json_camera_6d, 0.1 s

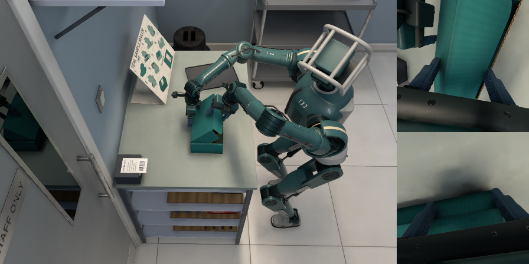R -41 -79 1737, -8 57 81, 3 -82 58, 96. L 82 -75 1625, -41 51 75, 91 26 32, 75. Base. Camera 1438, -1 -58 -82
{"right": {"position": [-0.041, -0.079, 1.737], "rotation": [-0.996, -0.073, -0.043, 0.034, -0.815, 0.578], "gripper": 0.096}, "left": {"position": [0.082, -0.075, 1.625], "rotation": [0.036, -0.817, 0.576, 0.910, 0.265, 0.319], "gripper": 0.075}, "base": [0.000, 0.000, 0.000]}

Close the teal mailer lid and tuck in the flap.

{"right": {"position": [-0.040, -0.078, 1.737], "rotation": [-0.997, -0.057, -0.045, 0.020, -0.814, 0.580], "gripper": 0.096}, "left": {"position": [0.077, -0.065, 1.639], "rotation": [0.036, -0.819, 0.573, 0.888, 0.289, 0.358], "gripper": 0.065}, "base": [0.000, 0.000, 0.000]}
